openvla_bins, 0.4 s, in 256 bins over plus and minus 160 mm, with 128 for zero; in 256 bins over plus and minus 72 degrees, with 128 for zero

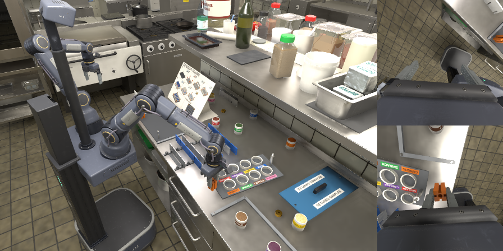R 107 256 1147, 1 81 58, -73 41 -55, 27. L -633 -303 1705, 1 81 59, 88 28 -39, 110. Base. Camera 1009, 0 -81 -59

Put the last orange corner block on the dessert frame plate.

100 86 182 128 131 130 45 128 128 128 128 128 128 255 128 128 128
